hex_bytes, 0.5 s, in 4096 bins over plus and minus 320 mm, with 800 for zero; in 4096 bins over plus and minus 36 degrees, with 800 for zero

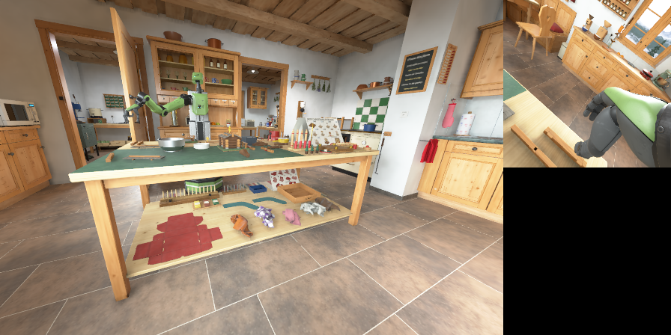R -1000 26 1467, 1 100 -2, -84 0 -54, 51, tips 15 14 124, 23 79 125, 6 79 126, -10 40 66. Base. Camera 988, 1 27 96, 100 -2 0

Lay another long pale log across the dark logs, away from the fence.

80080591D800800800798800800800800800800800800800800800800800800800
